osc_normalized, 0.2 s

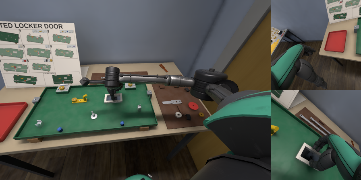R 514 -155 61, 0 0 -100, 93 -37 0, 35, tips 15 22 125, 24 73 126, 6 71 126, -10 40 66, -21 39 60. L 399 399 260, 1 -1 -100, -94 -34 -1, 96, tips 15 12 123, 21 -106 124, 4 -106 125, -13 -107 122, -28 -104 102. Base. Head -30 40. Camera 118 -42 498, 60 -38 -70, -49 -87 5

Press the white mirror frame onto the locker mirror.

[0.002, 0.002, -0.006, 0.000, 0.000, 0.000, 0.37, 0.000, 0.008, -0.003, 0.000, -0.015, 0.000, 0.000, -0.011, 0.000, 0.000, 0.000, 0.000, 0.000, 0.000, 0.000, 0.000, 0.000, 0.000, 0.000, 0.000, 0.000, -1.00, 0.000, 0.000, 0.000, 0.000, 0.000, 0.000, 0.000, 0.000, 0.000, 0.000, 0.000, 0.000, 0.000, 0.000, 0.000, 0.000, 0.000, 0.000, 0.000, 0.000]
